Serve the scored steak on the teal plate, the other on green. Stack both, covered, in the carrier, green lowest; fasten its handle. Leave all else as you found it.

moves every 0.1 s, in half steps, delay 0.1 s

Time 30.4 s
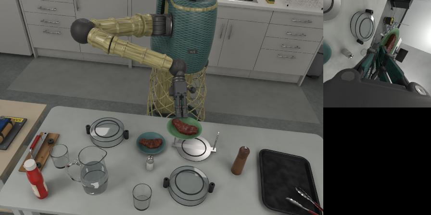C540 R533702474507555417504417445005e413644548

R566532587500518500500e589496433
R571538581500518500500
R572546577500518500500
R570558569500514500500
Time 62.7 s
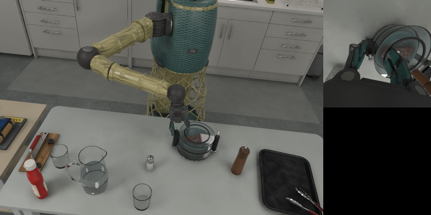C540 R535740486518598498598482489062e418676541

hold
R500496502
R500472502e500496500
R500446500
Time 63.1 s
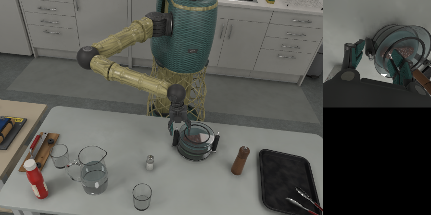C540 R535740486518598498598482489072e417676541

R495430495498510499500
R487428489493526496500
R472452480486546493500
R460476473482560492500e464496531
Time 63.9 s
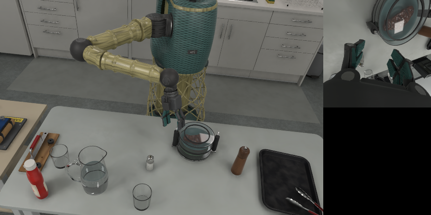C540 R524722478516594470574468440071e408669549

R455486468479570491500e490512509
R455486468479570491500e500516500
R456488470480570493500e503508495
R456488470478570493500e513506487
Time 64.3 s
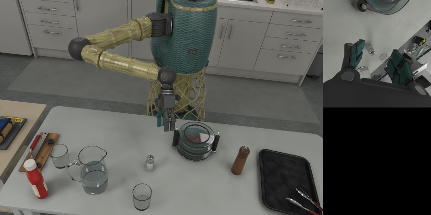C540 R514719471501587451531453417071e405670552

R456486470478572493500
R456486470480570493500
R458488471482564492500
R463490476484558494500e521508478
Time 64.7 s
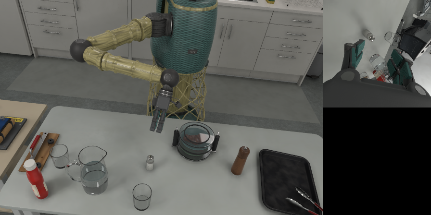C540 R503716464477579443483439422071e408671549

R473492482486546495500e520510481
R483496488491530498500e515506486
R491496496496516499500
R498498500
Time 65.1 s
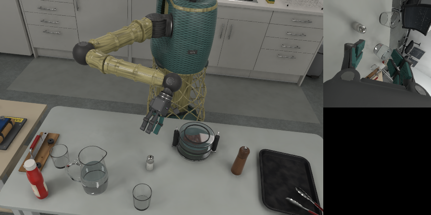C540 R497715460461575446456434440071e412672545

hold
hold
hold
hold
B502500497
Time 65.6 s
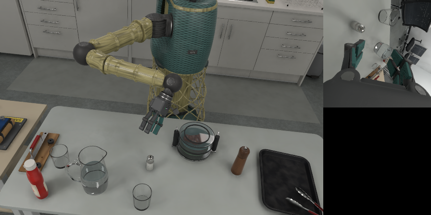C540 R496715460460575447454433441071e412672545

B506500485
B513500469
R496500501 B519499455
R496502499 B523499444
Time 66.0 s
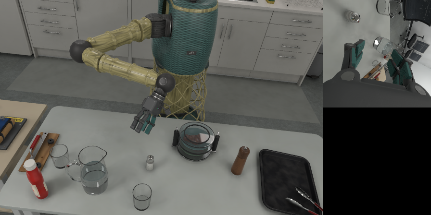C540 R483714460456574450451433444072e407672549

B526499437
R500498502 B528498433
B528498433
B526499439
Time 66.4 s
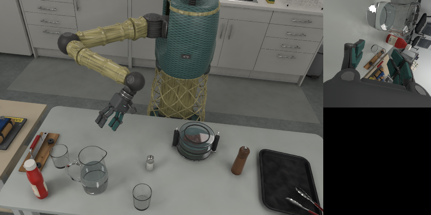C540 R443715466447575460440433455071e387672568

B522499448
R504498501500500502500 B517499459
R502498501 B511500474
R504498499
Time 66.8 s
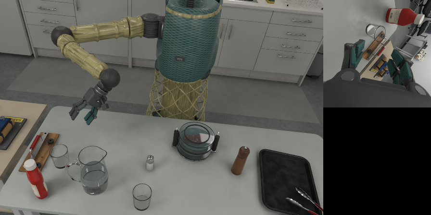C540 R415715475442575468435433464071e374672585

R507498496
hold
hold
hold
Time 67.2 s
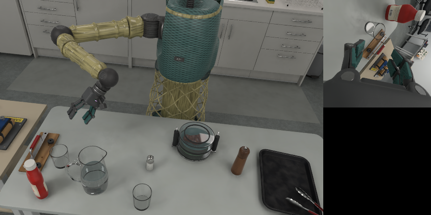C540 R415714475441574468435433464071e373672587

hold
hold
R478504503498500499500
R450510506495502497466
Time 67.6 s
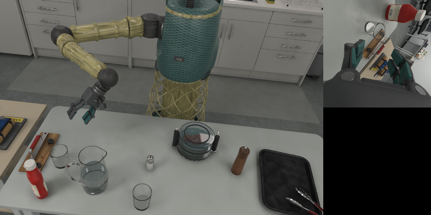C540 R414715475441574468435433465072e373672587

R425514512485506489500
R410518512475510481500
R400522512472512476500
R396528511471512472500e470524606
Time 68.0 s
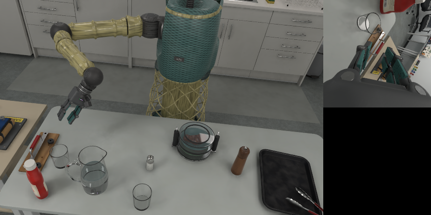C540 R397719477447575461426436477038e367674600

R398536510470512470500e477528600
R402544505472512470500
R419554497476512471500
R438562490481510474500
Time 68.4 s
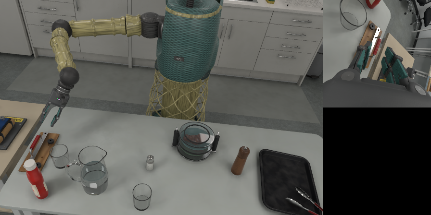C540 R375728479459577450412452497037e363678621

R462556487488506484500
R479542491494502493500
R494522493
R500504498
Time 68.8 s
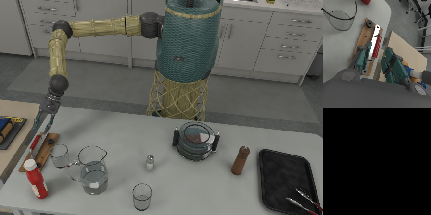C540 R367739477465577446408461504037e362681625

hold
hold
R493518489500502500500
R484538477
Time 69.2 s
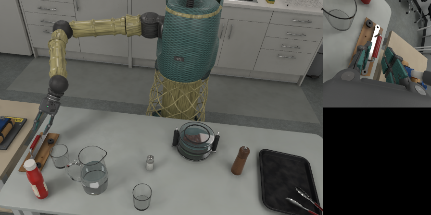C540 R366739477465577446408461504037e362681625

R481546472500502498500
R483544471e506520474
R484538475e506524476
R489530478e505516480
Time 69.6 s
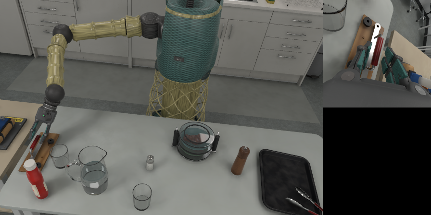C540 R362749470465577446408462505037e363685619

R492520485
R496508493
R500502498
hold
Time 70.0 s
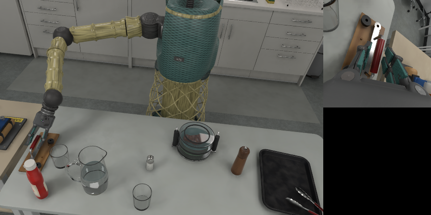C540 R360753468465577446408462506037e364687616

R502498500500500500462
hold
hold
hold
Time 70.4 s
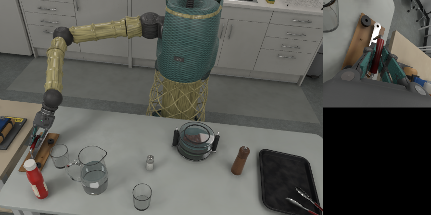C540 R360753468465577446408462506017e364687616

R502496500
R502484500
R502470501
R502462501
R500464502
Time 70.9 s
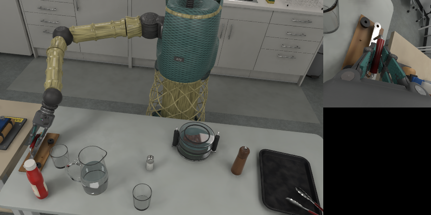C540 R360750467465577446408462505017e364686616

R500478500
hold
hold
hold
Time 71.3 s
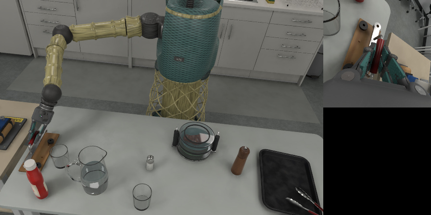C540 R360746468465577446408462505017e364684616

hold
hold
R500496502
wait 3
R504468501
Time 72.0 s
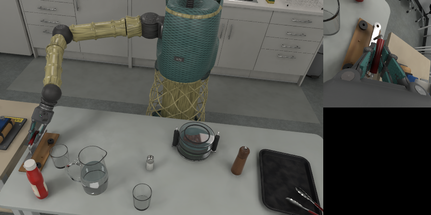C540 R360746468465577446408462505017e364684617

R508434500
R519402502500496500500e497476505
R533386500500492500500e498478507
R551384500500488500500
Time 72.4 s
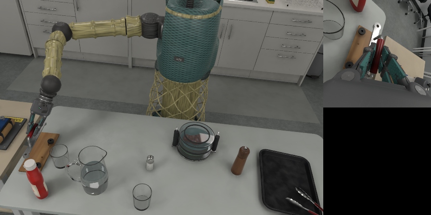C540 R363730468467577445407462504017e363681618

R570390499500482502500
R584400500499476502500
R595410502500472500500
R605422501500470500500e503486487
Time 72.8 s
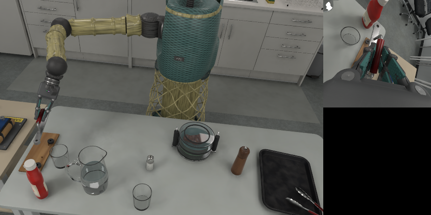C540 R378707468474576441408461490017e363675618

R615432499500468500500
R621442499500468500500
R622448501500468500500
R626458502500470500500e509490463
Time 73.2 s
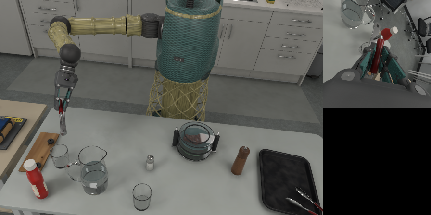C540 R403693468489576437413461469017e364671614

R628464502501470498500e512492456
R630472501501468498500e513492454
R630474501500468500500e515492451
R632480501498468500500
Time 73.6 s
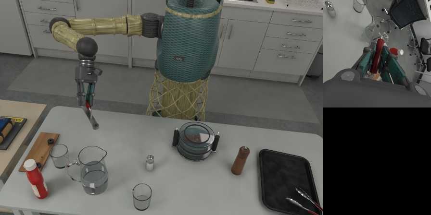C540 R431686468504577436423462449017e366668605

R632482501500470500500
R632488503500470500500e526492436
R632492503500468500500e531500431
R630496503500468498500e530500435
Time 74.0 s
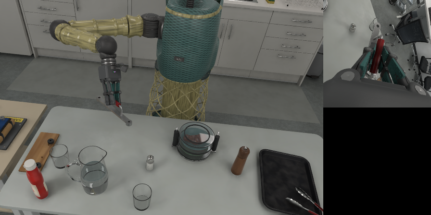C540 R460683468518577439437461433017e371666592

R630498501500470498500e536498429
R630502503500470500500e540502427
R630506503500470500500
R628510502500470500500
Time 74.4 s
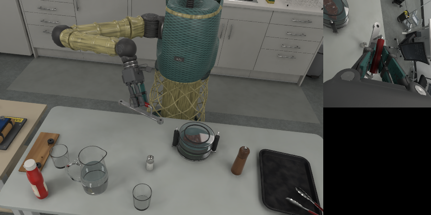C540 R489683468532577445454461420017e379666576

R629516504500468500500e552510426
R629522504500468498500e560516424
R626528502500472498500e559520428
R622536503500474500500e565520429
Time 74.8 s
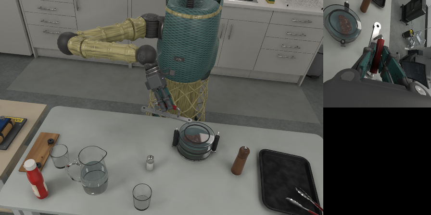C540 R517687468544577454474462411017e390667559

R618548504500478500500
R603562502500484500500
R582570501500490498500
R552568502e535544473
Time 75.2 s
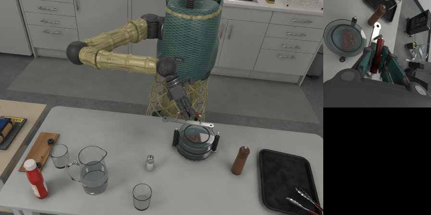C540 R542699469550577461488462408017e405672544

R523554501
R506532501500500500500
R500510502
hold
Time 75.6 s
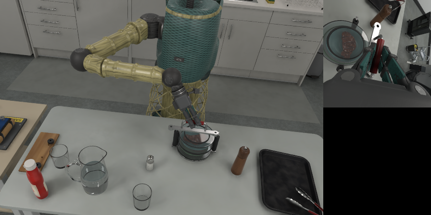C540 R547709469551577462489462408017e409679540

hold
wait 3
R498500499
hold
hold
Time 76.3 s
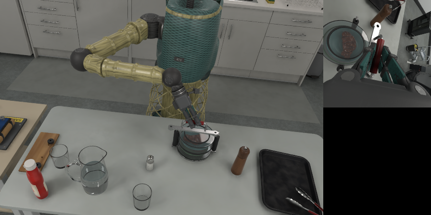C540 R547709469551577462488462408017e409679540

hold
R513506521
R524516541
R533522552500498500500e511512493
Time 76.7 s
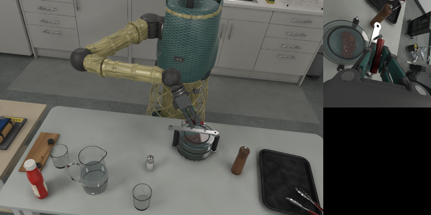C540 R548710470551577462488462408017e409679540

R536524555e509520494
R531526550500498500500
R524526538
R513528521
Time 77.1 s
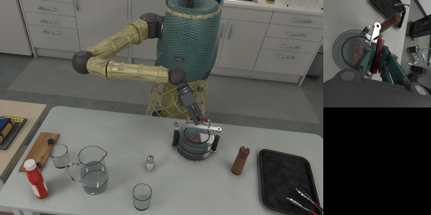C540 R555715481551577462489462408017e411682539

R503526505
R500524500
R500518500
R500510500
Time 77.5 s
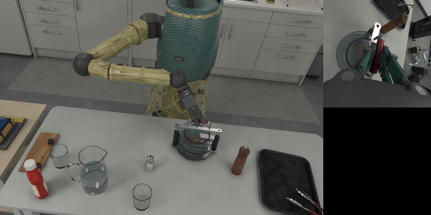C540 R557721484552577462490462408017e412685539

hold
hold
hold
R500510502e500514502
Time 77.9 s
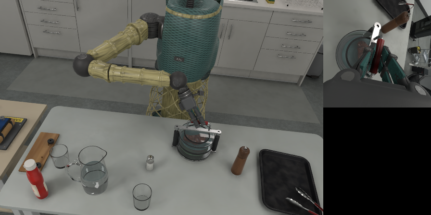C540 R557723484552577462490462408017e412686539

R500522502
R500526500
R500520500
R500510500
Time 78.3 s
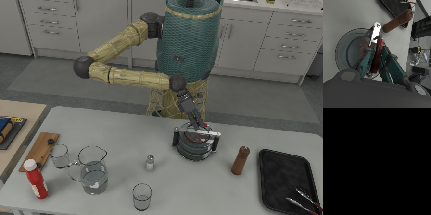C540 R557727484552577462490462408017e412689539

hold
hold
R500500502500500500521
hold
hold
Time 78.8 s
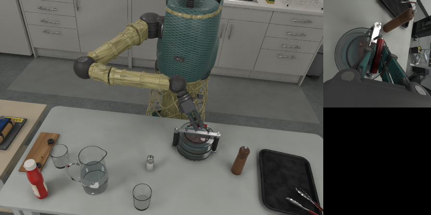C540 R557728484552577462490462408019e412689540

hold
R498498500
R488482509
R476462518
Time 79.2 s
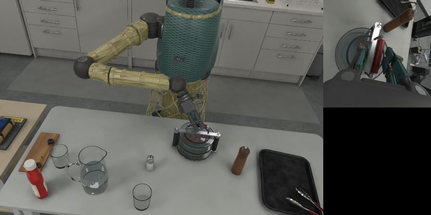C540 R556728484552577462490462408038e412689540

R464446523e468470522
R451442520e455472534
R425452514500496502500e439468552
R397462509499494506500e426466569
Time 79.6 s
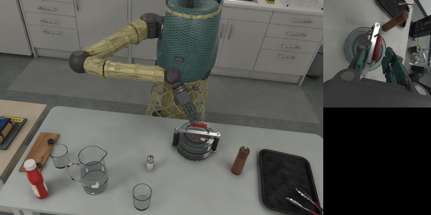C540 R549718489552577462489462408038e404684545

R382476504497490513500e422470579
R376490497496484517500e427476581
R373500494496478519500e435478582
R373504494497476523500e444484575
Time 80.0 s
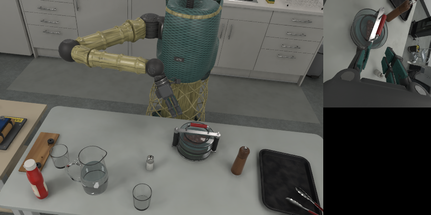C540 R524712490548580464500459409038e388677562

R375508493497476523500
R376510491497474523506
R374512489497474523500
R374514491499474523500e469492557
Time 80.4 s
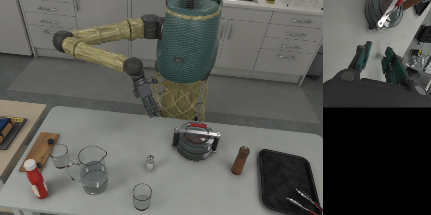C540 R496713489541586471524459412038e377674578

R374516491499474523500e475498551
R376520489499472523500e478500546
R376520489501472522500e483498539
R376520491501472522500e484496537
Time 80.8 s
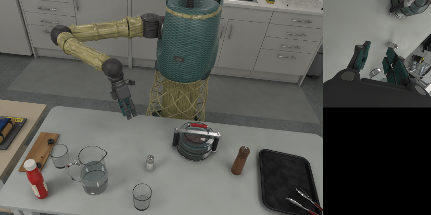C540 R468717487532592477548464420044e371673591

R376520491501472520500e486496534
R376522489503472520500e490500527
R376522489503472520500e491498523
R376524489503472520500e494500518
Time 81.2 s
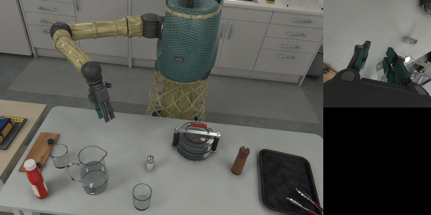C540 R440721486522596484568473432044e368673599

R376526489505472519500e497502511
R378528489507470519500e498502507
R380530488507470519500e499502504
R380534488506470517500e500504500
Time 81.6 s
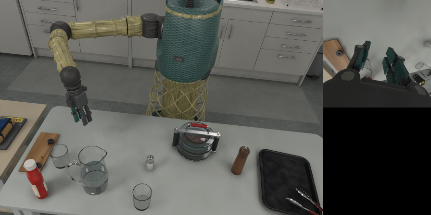C540 R413727484513599492585485449044e367673602

R380538490506472515500e501502496
R382544490506476515500e502508493
R392554489505482511500e503514489
R409562491504488507500e504520491
